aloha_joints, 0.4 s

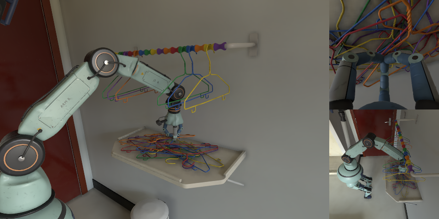R joints 17 35 78 15 58 -70, 563 -129 74, 7 15 -99, 70 70 16, 0, tips 0 -9 133, 6 5 134, -6 5 133. Torso joints 247. Base. Camera -181 -710 490, 74 62 -27, 63 -78 -7
[0.293, 0.616, 1.356, 0.254, 1.009, -1.214, 0.00, 0.000, -0.009, 0.133, 0.006, 0.005, 0.134, -0.006, 0.005, 0.133, 0.247, 0.000, 0.000, 0.000]

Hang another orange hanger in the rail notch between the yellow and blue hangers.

[0.318, 0.411, 1.468, 0.312, 1.060, -1.050, 0.00, 0.000, 0.000, 0.127, -0.006, -0.003, 0.123, 0.005, -0.003, 0.124, 0.247, 0.000, 0.000, 0.000]
